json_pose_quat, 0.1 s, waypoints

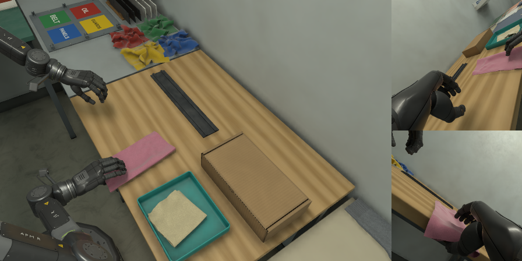R 367 -52 8, 71 3 -70, 70 4 71, 57, tips 15 12 125, 21 84 126, 4 84 125, -12 83 122, -27 86 110. L 429 204 97, 32 -26 -91, -70 58 -41, 28, tips 15 -25 124, 21 -68 126, 4 -69 125, -13 -69 122, -28 -71 109. Base. Camera 298 -649 841, 36 55 -76, 84 -54 0
{"right": {"position": [0.367, -0.052, 0.008], "rotation": [0.265, 0.635, 0.670, 0.278], "gripper": 0.057, "thumb": [0.015, 0.012, 0.125], "index": [0.021, 0.084, 0.126], "middle": [0.004, 0.084, 0.125], "ring": [-0.012, 0.083, 0.122], "little": [-0.027, 0.086, 0.110]}, "left": {"position": [0.429, 0.204, 0.097], "rotation": [0.090, -0.414, 0.885, -0.191], "gripper": 0.028, "thumb": [0.015, -0.025, 0.124], "index": [0.021, -0.068, 0.126], "middle": [0.004, -0.069, 0.125], "ring": [-0.013, -0.069, 0.122], "little": [-0.028, -0.071, 0.109]}, "base": [0.000, 0.000, 0.000]}

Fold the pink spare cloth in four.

{"right": {"position": [0.365, -0.051, 0.016], "rotation": [0.260, 0.638, 0.671, 0.274], "gripper": 0.051, "thumb": [0.015, 0.019, 0.124], "index": [0.021, 0.081, 0.126], "middle": [0.004, 0.082, 0.125], "ring": [-0.012, 0.079, 0.122], "little": [-0.028, 0.081, 0.109]}, "left": {"position": [0.430, 0.204, 0.097], "rotation": [0.093, -0.418, 0.884, -0.188], "gripper": 0.029, "thumb": [0.015, -0.024, 0.124], "little": [-0.028, -0.072, 0.109]}}
